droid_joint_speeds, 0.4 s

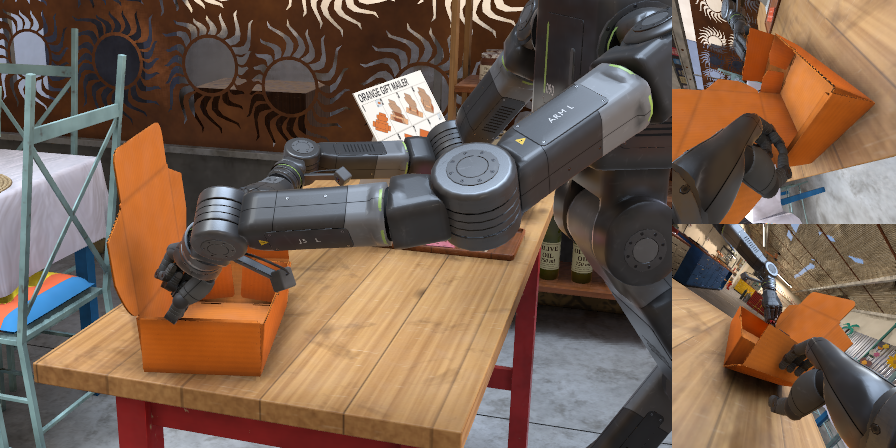R joints 22 32 -18 78 102 -54 -74, 523 -185 79, 29 49 -82, 42 70 57, 44, tips 15 16 124, 21 74 125, 4 78 125, -12 78 122, -28 79 109. L joints 61 25 -62 48 102 -52 -109, 648 145 81, 54 -9 -83, 16 99 -1, 0, tips 16 -41 106, 20 -50 107, 6 -45 63, -10 -43 56, -22 -42 51. Torso joints 358. Base. Camera 549 1334 574, -10 -95 -29, -99 11 0

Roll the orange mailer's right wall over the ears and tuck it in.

[0.16, -0.16, 0.02, -0.27, 0.16, -0.22, -0.27, 0.51, 0.000, 0.000, 0.000, 0.000, 0.008, 0.001, 0.000, -0.002, 0.000, 0.000, 0.000, 0.000, 0.000, 0.000, 0.000, 0.00, 0.00, 0.00, 0.00, 0.00, 0.00, 0.00, 1.00, 0.000, 0.000, 0.000, 0.000, 0.000, 0.000, 0.000, 0.000, 0.000, 0.000, 0.000, 0.000, 0.000, 0.000, 0.000, 0.000, 0.000, 0.000, 0.000]
